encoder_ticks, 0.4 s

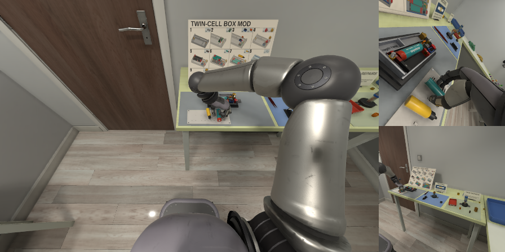R joints 129 13 40 91 -69 -91 146, 500 -130 19, 0 -3 -100, -4 -100 3, 28, tips 13 19 105, 20 59 105, 6 60 105, -8 34 55. Torso joints 595. Base. Camera 123 0 456, 58 1 -82, 1 -100 0
3519,2195,2500,3081,1265,1016,3710,28,13,19,105,20,59,105,6,60,105,-8,34,55,595,0,0,2048

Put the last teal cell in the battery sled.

3516,2194,2499,3082,1264,1019,3711,18,12,24,105,20,54,105,6,55,105,-8,34,55,595,0,0,2048
